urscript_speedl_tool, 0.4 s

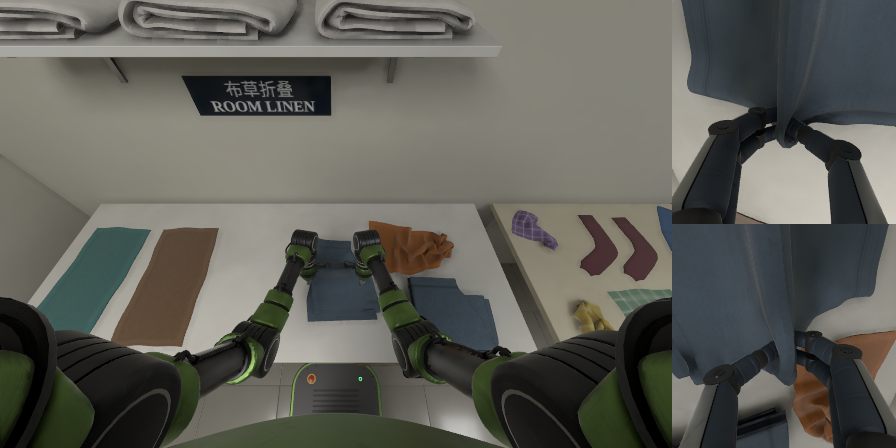R 101 913 394, 0 97 26, 0 -26 97, 4, tips 0 -11 142, 12 11 144, -12 11 144. L -104 912 394, 0 96 26, 0 26 -96, 0, tips 0 7 142, 12 -8 144, -12 -8 144. Base. Head 0 55. Camera 1802, 0 82 57, 100 0 0

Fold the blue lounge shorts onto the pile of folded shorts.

speedl(in_tool([0.000, 0.019, -0.060, -0.32, 0.00, 0.00]), a=5) # right
rq_move(255) # right
set_thumb([0.000, 0.000, 0.000]) # right
set_index([0.000, 0.000, 0.000]) # right
set_middle([0.000, 0.000, 0.000]) # right
speedl(in_tool([0.000, -0.019, -0.060, 0.32, 0.00, 0.00]), a=5) # left
rq_move(255) # left
set_thumb([0.000, 0.000, 0.000]) # left
set_index([0.000, 0.000, 0.000]) # left
set_middle([0.000, 0.000, 0.000]) # left
set_base([0.000, 0.000, 0.000])
set_head([0.00, 0.00])
